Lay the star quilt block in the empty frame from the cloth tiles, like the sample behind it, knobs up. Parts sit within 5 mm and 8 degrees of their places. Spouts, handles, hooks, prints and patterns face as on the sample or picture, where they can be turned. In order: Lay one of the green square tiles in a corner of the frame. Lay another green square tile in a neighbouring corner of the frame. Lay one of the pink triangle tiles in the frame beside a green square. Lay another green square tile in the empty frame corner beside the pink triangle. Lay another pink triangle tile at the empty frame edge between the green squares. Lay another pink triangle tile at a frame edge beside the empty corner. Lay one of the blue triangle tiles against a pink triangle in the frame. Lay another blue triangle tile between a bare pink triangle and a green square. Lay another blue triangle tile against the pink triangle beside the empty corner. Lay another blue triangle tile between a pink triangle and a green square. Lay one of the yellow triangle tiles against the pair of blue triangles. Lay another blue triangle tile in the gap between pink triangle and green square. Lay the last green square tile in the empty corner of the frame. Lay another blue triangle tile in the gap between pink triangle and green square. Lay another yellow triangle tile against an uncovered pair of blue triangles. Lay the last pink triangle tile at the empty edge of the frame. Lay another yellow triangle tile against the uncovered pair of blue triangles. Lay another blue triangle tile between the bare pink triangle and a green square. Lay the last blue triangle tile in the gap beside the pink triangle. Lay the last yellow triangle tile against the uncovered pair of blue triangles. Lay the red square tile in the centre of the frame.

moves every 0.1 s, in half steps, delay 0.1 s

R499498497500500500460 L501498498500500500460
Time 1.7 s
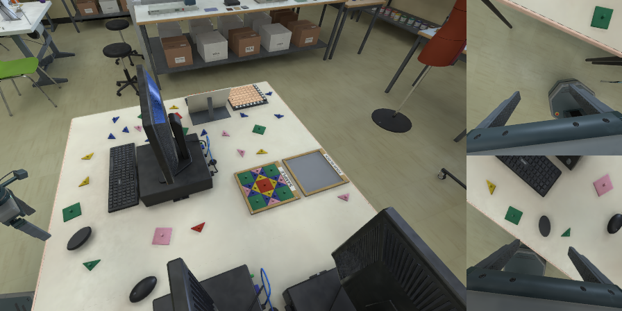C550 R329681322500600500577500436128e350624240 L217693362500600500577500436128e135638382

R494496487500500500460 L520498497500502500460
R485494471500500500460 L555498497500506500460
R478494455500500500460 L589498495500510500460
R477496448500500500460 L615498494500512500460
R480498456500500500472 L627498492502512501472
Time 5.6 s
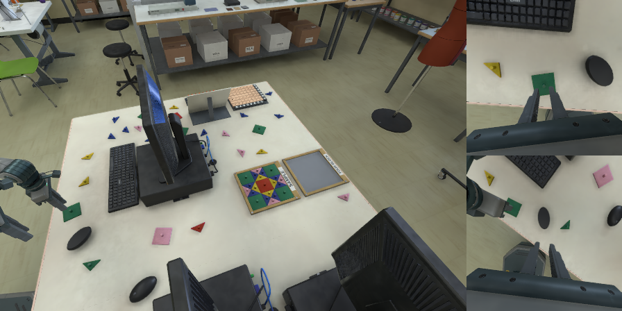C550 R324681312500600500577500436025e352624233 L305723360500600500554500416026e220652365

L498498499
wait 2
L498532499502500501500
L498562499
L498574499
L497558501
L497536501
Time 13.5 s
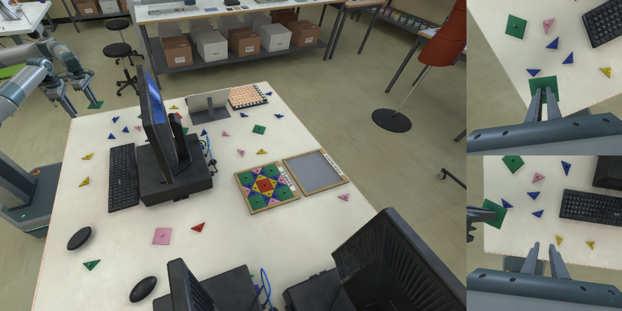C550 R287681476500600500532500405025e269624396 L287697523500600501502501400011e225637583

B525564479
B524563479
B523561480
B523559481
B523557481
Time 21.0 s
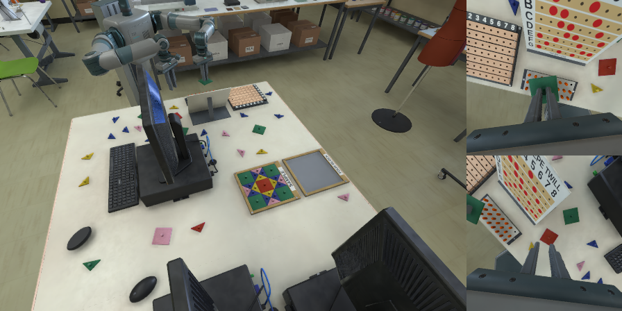C550 R402687538504600498455500411025e319631507 L447697589501600501426501432011e448637674

R505580391496494494500e463544486
R521590399496494494500e486548492
R532594405496494494500
R544598412497494492500
R549600420495492492500
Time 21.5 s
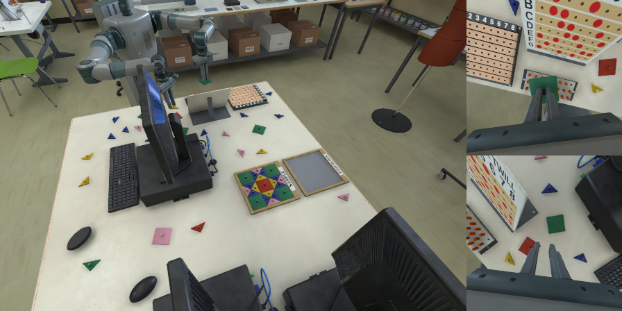C550 R404706515508600497459500409025e315640506 L448697589501600501426501432011e448637674

R549592433495492492500
R543580448495492492500
R529550468
R516524487
hold
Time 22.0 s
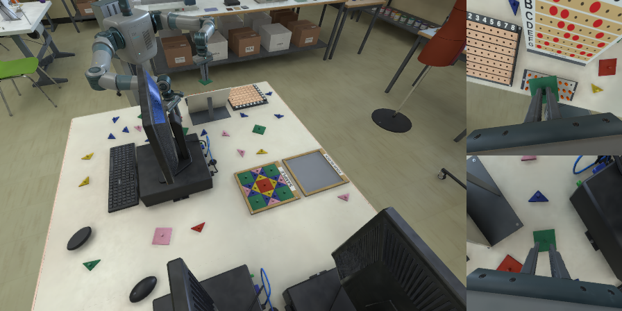C550 R413723503512599496464500407025e319648507 L448697589501600501426501432011e448637674

hold
hold
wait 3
R500496504
hold
hold
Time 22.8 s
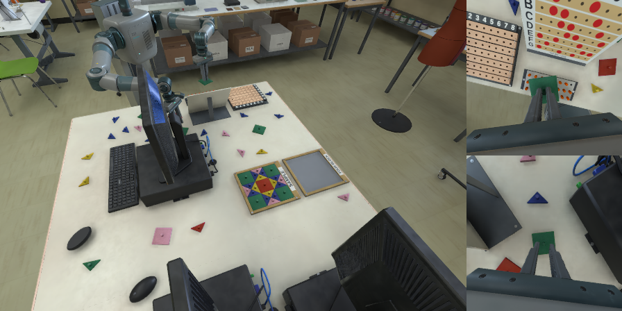C550 R413723503513599495464500407025e319648507 L448697589501600501426501432011e448637674

R499526502
R499554502
R497566501
R499556502
R499536502500500500500
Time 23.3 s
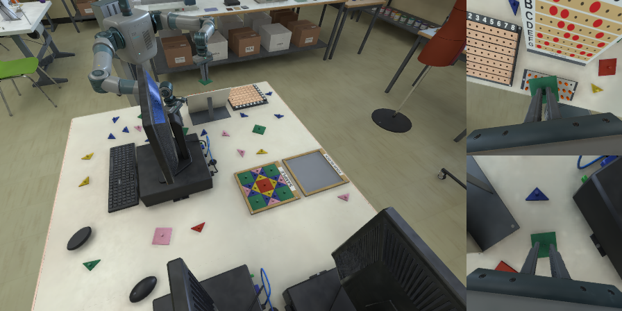C550 R413732503513599495464500407025e320652507 L448697589501600501426501432011e448637674

R499522504
hold
hold
hold
R497498501500500500481
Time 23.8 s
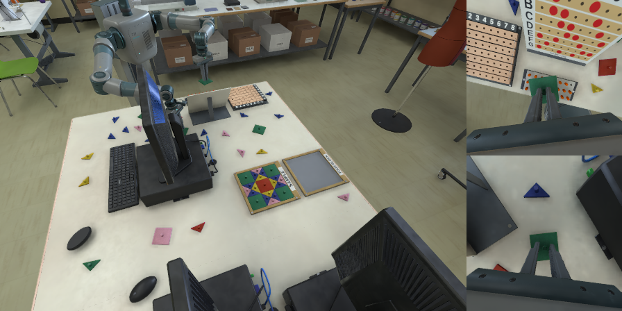C550 R413735503513599495464500407025e320654507 L448697589501600501426501432011e448637674

hold
hold
hold
hold
hold
R499472502
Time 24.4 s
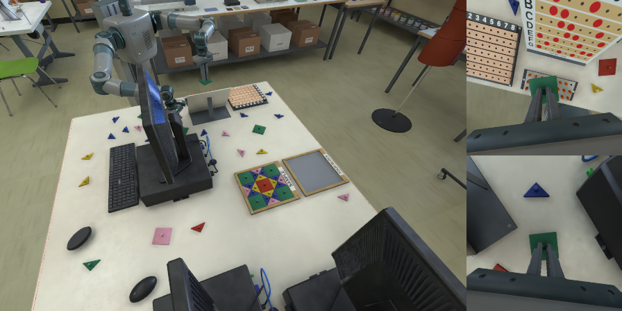C550 R413735503513599495464500407011e320654507 L448697589501600501426501432011e448637674

R498444506500498500500
R497404514500492500500
R491380529500484500500e493444495 Le498500495
R482372547499480502500
R473378567499478502500
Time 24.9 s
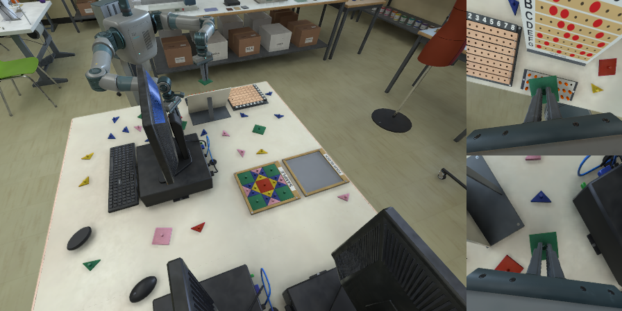C550 R412718506514599496470500405011e318645506 L448697589501600501426501432011e448637674

R462394588499478502500
R456410605500478500500
R451430618502478501500
R448448628502478501500
R447464634501476503500e496478500
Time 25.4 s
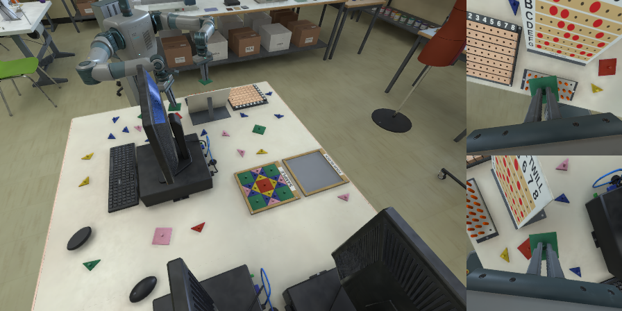C550 R403699527514599497486499401011e312637505 L448697589500600501426501432011e448637674

R445476633501476503500
R450486622501478503500
R459492604502480501500
R471496570502486501500
hold
